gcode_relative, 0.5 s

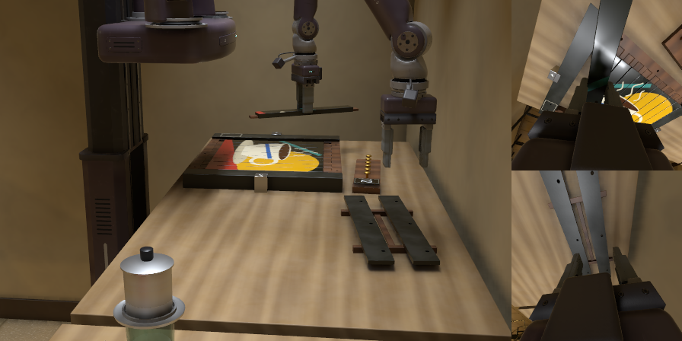R 532 -343 146, 1 0 -100, 100 9 1, 59. L 320 284 135, 1 0 -100, 40 -91 0, 34. Base. Camera 377 -1568 456, -10 96 -26, 99 11 0

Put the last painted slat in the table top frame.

T1 G91 G1 X-0.1 Y0.3 Z0.1
T2 G91 G1 X-76.6 Y14.9 Z5.7 A0.1 B0.2 C-20.6 S0.0
